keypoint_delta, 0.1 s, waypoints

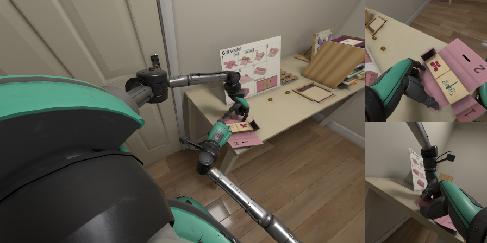R 124 457 353, 18 69 70, 57 -65 50, 6, tips 15 32 125, 16 62 125, 6 44 75, -9 40 66, -22 39 60. L 237 488 427, -25 95 -21, -97 -25 0, 68, tips 15 13 123, 16 -98 125, 7 -43 75, -10 -40 66, -21 -39 60. Base. Head 45 45. Camera 515, -5 75 66, 100 7 0

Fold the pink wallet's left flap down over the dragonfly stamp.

R523497502497502499502496503t500500500i500500500m500500500r500500500l500500500 L500505500501499499492498500t500500500i500503501m500500500r500501500l501500500 B500500500 E499500
